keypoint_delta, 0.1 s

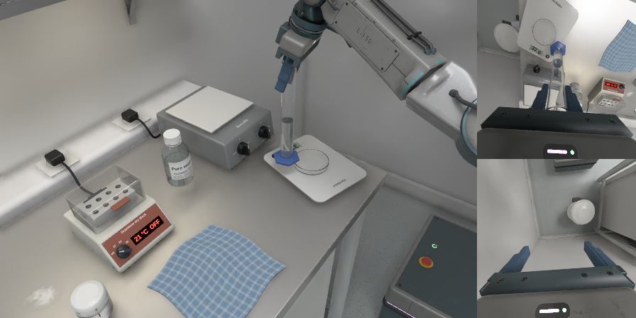R 379 365 1390, 0 100 0, -64 0 -77, 110. L 78 382 723, -27 95 15, -49 0 -87, 32. Camera 649, -3 63 78, 100 5 0

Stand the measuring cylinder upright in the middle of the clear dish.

R500500500500500500500500500 L551504519506501509498501493
